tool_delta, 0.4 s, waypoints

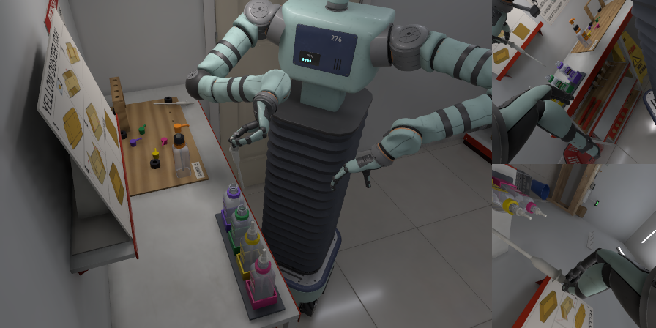R -18 509 675, -85 29 -45, 44 -10 -89, 3, tips 12 29 105, 18 44 106, 4 46 105. L 304 697 727, 0 100 0, 100 0 4, 81, tips 13 10 103, 18 -89 104, 3 -90 105. Base. Camera 879, 1 65 76, 100 -1 0

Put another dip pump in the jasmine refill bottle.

R519533492485477500497t502515495i499490496m500496498 L500500500 B500500500
